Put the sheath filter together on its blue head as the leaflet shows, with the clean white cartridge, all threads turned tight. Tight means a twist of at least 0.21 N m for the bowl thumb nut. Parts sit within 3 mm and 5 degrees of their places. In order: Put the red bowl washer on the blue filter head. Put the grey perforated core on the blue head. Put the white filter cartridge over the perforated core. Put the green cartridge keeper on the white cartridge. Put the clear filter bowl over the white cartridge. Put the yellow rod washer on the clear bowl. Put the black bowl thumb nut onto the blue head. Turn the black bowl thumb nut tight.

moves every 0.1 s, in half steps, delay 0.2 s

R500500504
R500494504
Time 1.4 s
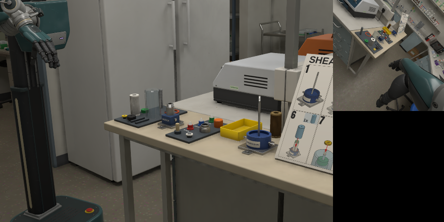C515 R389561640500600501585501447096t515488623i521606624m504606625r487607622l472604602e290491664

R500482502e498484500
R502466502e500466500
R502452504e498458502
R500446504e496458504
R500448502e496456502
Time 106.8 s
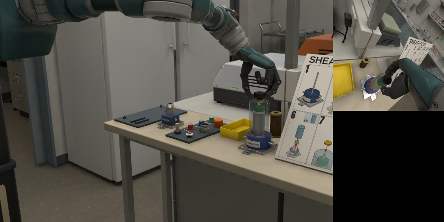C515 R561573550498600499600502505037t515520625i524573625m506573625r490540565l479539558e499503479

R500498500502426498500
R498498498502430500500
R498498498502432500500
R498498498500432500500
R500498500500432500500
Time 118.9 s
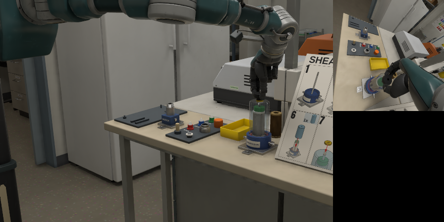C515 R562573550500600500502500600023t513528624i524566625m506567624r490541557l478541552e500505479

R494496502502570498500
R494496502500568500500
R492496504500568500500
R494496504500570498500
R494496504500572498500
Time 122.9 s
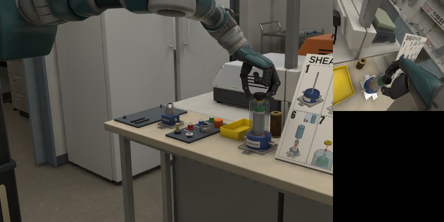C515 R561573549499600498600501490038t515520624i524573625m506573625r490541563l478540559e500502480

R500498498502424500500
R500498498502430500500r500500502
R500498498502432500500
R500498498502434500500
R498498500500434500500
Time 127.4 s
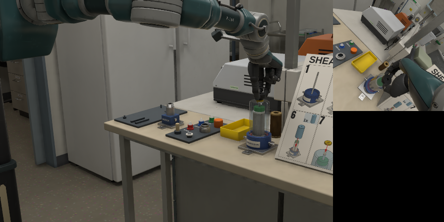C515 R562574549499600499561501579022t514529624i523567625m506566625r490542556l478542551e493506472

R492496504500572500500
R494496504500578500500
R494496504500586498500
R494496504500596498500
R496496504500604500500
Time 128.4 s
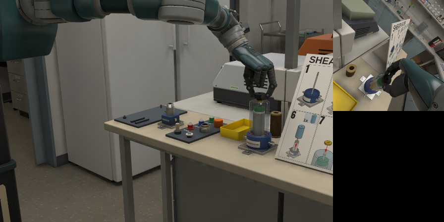C515 R561573549499600500574501433022t516529624i523567625m506565625r490543556l478542551e506506490

R498496500500612500500
R498498500500612500500e523472584
R498498500500612500500e517466579
R498496500500600500500e512482563
R496498498500578502500e507496547
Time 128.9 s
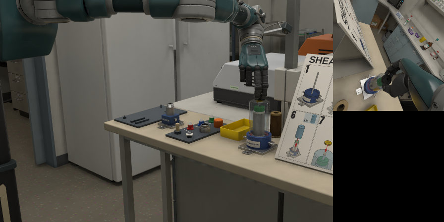C515 R561573550500600500482500402022t516528624i523567625m506565625r490543556l478542551e514507512

R496498498500550500500t502521493m500491497
R496496498500522500500
hold
Re502496508
hold
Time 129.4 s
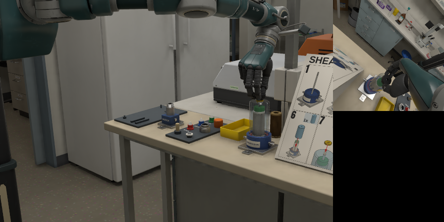C515 R562573550499600500437500422022t515528624i523566625m506565625r490543556l478542551e516505521

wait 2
Rt501511497i500494498m500496498
R496498500500498500500t500501500i500500501m500500501
R494498500500478500500t500499500i500501500m500501500
R496498500500452498500t500499500i499502500m500502500e497484488
R496498500500424498500t500499499i500502499m500503499
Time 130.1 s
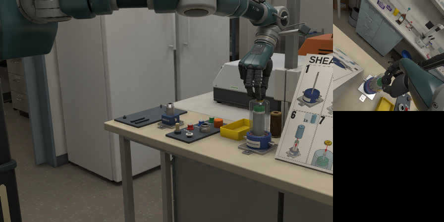C515 R562573550499600500439500421025t515527624i524567626m506565626r490543556l478542551e516504522

R496496500500402500500t500498500i500503500m500503500
R496496500500392500500t500494500i500505500m500507500r500500503l501498502e489474447
R494498500500390500500i500504500m500505500r500499504l500499503
R494498502500390500500r500498507l501498506
R496500502500390500500t500499500l500499504
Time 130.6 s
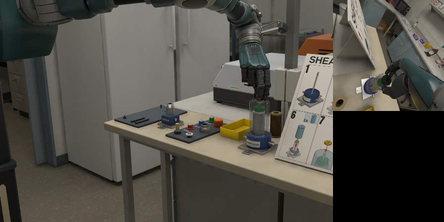C515 R562573549499600500514500401035t515522624i523572625m506572625r490542558l478541552e514498512

R496498500500390498500t500501500r500501503
R496498500500390498500r500500502l500500502
R496496500500390498500r500500502
R496498500500392500500
R498498498500398500500r500499501l501500501
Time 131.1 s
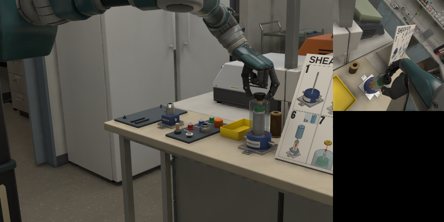C515 R561573549499600499592500461038t515520624i523573625m506573625r490541564l478540558e506499489

R500498498502404500500r500499501
R498498498502414500500l500500501
R498496500502424500500
R500498500502430500500
R500498498502432500500
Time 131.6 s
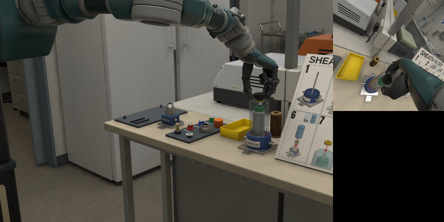C515 R561574549499600498588502547038t515521624i523573625m506573625r490540566l479540559e494505472

R500498498502434500500
R500498498500434500500
R498498500500432500500
R496498500500426500500
R498496500502420498500
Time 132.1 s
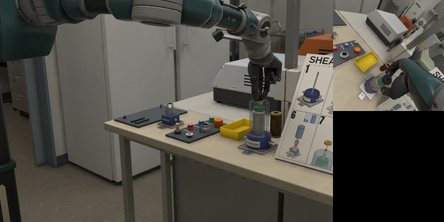C515 R562573549499600499544501590038t515521624i523573625m506573625r490540566l478540559e494505472

R498496502502412500500
R496498502500400500500
R496500504500392500500
R496500504498390500500
R496498502498388500500
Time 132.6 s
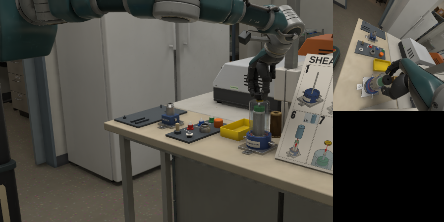C515 R562573549501600501465499594038t515521624i523573625m506573625r490540566l478540559e504504486

R494498500498388500500
R494500500498388500500
R494500500496388500500e520504607
R494498500496400500500
R496496500496420500500
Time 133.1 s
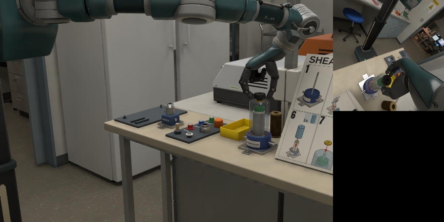C515 R562573550500600503402500519038t515521624i523573625m506573625r490540566l478540559e514508514

R494498498496446500500
R496498498
R496498498498494500500
hold
hold
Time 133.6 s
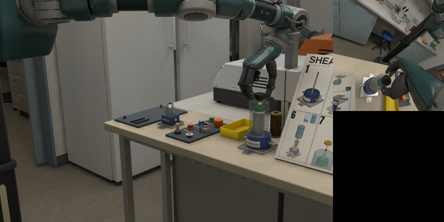C515 R562572550499600501405500468038t515521624i523573625m506573625r490540566l478540559e516506524

Rt500505500i500496500m500496500
Rt500510500i500490500m500490500
R496498500500500498500t500512500i500489500m500489500
R496498500500504498500t500502500i500499500m500500499
R494498500500524500500t501513496i499496498m500497497r500501498l501500499
R494500500500548500500t502525490i498490496m500491495r500500497l501500497e500510496
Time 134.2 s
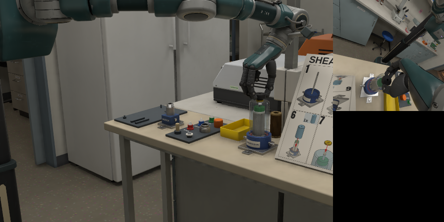C515 R562572550500600501405500468025t515526625i524567626m506566626r490540566l478540559e516506524

R494500498500580500500t504530487i498487495m500488495
R494496498500604498500t505528489r500500497e493502442
R492496498502614498500t505530489i498484496m499487496r500500497l500500498
R492496498502616500500l500500498
R492496498502618500500i498485496r500500497l500501498e465492384
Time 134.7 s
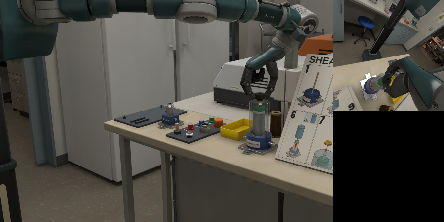C515 R563573550500600500402500521022t514529623i523567624m506566623r490540563l479540556e515507517

R494496500502618500500e453488383
R492496500502618498500t507530488i498485495r500501497l500501498
R492496500502614498500
R492496500502602498500
R492496500502588500500t508530488r499501499l500501498
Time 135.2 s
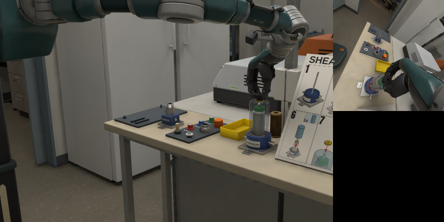C515 R562573550500600500472500596022t512529624i523566625m506565624r490540559l479541554e504505486

R492496500500578500500
R492496502500574498500
R492496502500570498500t508529488r500501499
R492496502502568500500
R492496502500570500500
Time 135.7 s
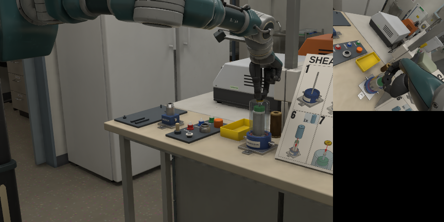C515 R562574549499600499550501587022t513529624i523567625m506565624r490542557l478542551e494506472

R492496504500572500500
R494496504500570498500i498482494m500486494r500501499
R494494504500562498500
R494494504500556500500e521494521
R494496504500552500500
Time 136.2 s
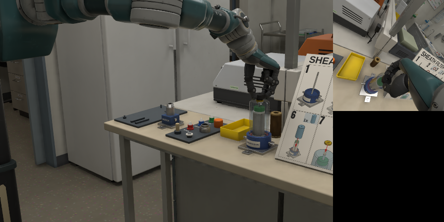C515 R562574549499600500592501540022t515530624i524567625m506565624r490542556l478542551e494506472

R494494504500550500500
R496494504500550500500
R496496504500552500500
R496494504498552500500
R496494504498550500500
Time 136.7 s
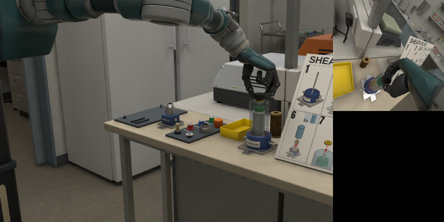C515 R561574549499600500600501493021t514530624i525567625m506565624r490543556l478542551e499505478

R496496504500550500500t509529489
R496494502500552500500
R496496502500552500500
R496496502500552500500
R496496502500552500500t511529488
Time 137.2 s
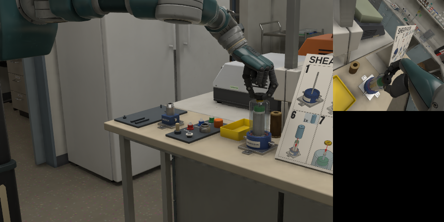C515 R561574549499600499586500449021t513530624i525566625m506565624r490543556l478542551e506505488

R496496502500548500500
R496496502500538500500
R496496502500526500500t514529488i496484494
R496496502500514500500
hold
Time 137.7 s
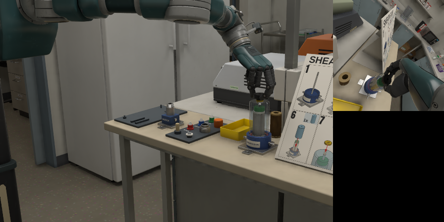C515 R561574550499600499558500418021t511530624i525566625m506566624r490543556l478542551e510507498

hold
R496496500500510500500t515529488
R496496502500520500500
R496496502500532500500
R496496502500542500500
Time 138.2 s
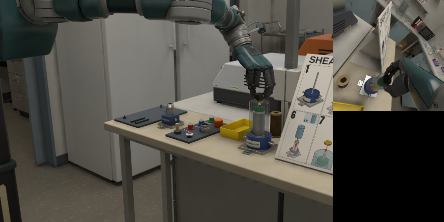C515 R561574550499600499551500414021t512530624i525566625m506566624r490543556l478542551e511507500

R496496500500546500500t516530487i496483494
R496496500500544500500
R496496500500538500500
R496496500500528500500
R496496500500516500500t518530487
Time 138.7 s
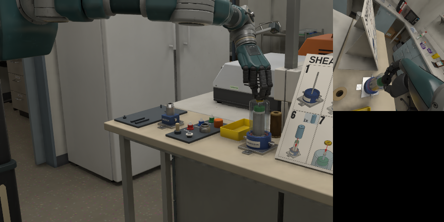C515 R561573550499600499520500402021t512530624i524566625m506566624r490543556l478542551e513509507

hold
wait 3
R498494500
hold
hold
Rt510516495i498491497m499492497
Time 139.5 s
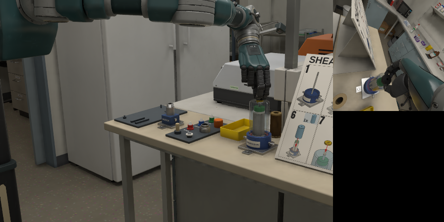C515 R561573550499600499509499400021t512530624i524566625m506566624r490543556l478542551e513509509

Rt501500500i500499500m500499500
Rt500499500i500501500m500501500
R496492500t501499500i500502500m500502500
R496480502t502499500i500502500m500502500
R496466500500500500500t501498500i500503500m500503500
R492454496500488500500t502490500i500509500m500508500r500498504l500499503e497478484
R488448491500472498500t503486500i500514500m500513500r500499503e492474467
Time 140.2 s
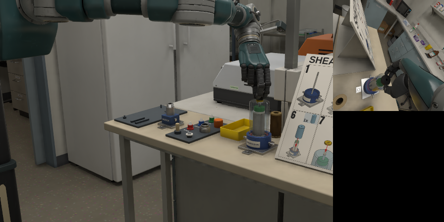C515 R561571550499600500507500400027t511527624i524568625m506568625r490543556l478542551e513509509

R483452487500456498500t503485500i500514500m500514500r500498507l501498506e487480451
R479458485500444500500i499508500m500509500r500500504l500499503e478482441
R479462485500438500500r500500503l500500503
R479462485500438500500r500500502l500500502
R479462485498438498500r500500502
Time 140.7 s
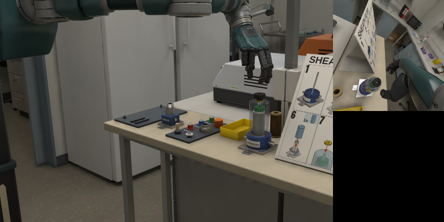C515 R559560547500600500537500407058t514511624i524584625m506584625r490541562l478540556e510503499

R479462485498440498500r500500502
R481468485500448500500r500500502l501500501
R485474489500460500500
R490486495500478498500r500499501
R496494500l500499501
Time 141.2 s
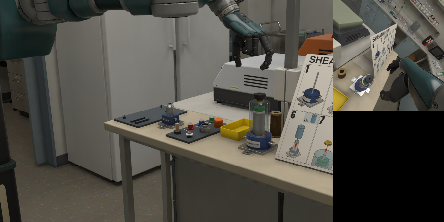C515 R554551543500600500580500440061t514509624i523585625m506584625r490541565l478540558e501502481

R498498500500498500500
hold
hold
hold
hold
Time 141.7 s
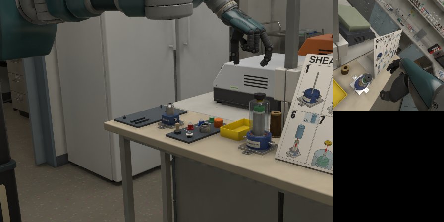C515 R553549542500600500586499449061t514509624i523585625m506584625r490540566l479539560e499503478

R496500502
R496502502
hold
hold
hold
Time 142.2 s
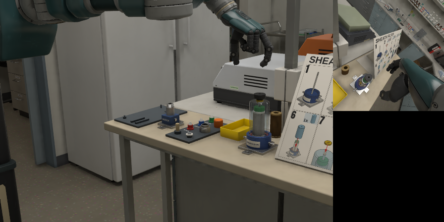C515 R553549542500600500586499449061t514509624i523585625m506584625r490540566l479539560e499503478

hold
hold
hold
hold
hold
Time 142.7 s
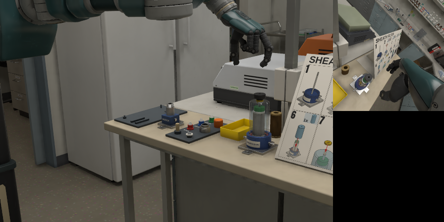C515 R553549542500600500586499449061t514509624i523585625m506584625r490540566l479539560e499503478

hold
hold
hold
hold
hold
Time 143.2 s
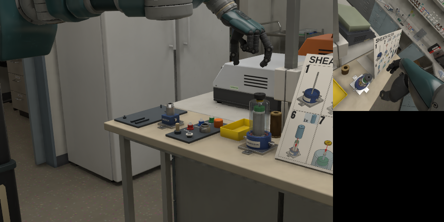C515 R553549542500600500586499449061t514509624i523585625m506584625r490540566l479539560e499503478

done
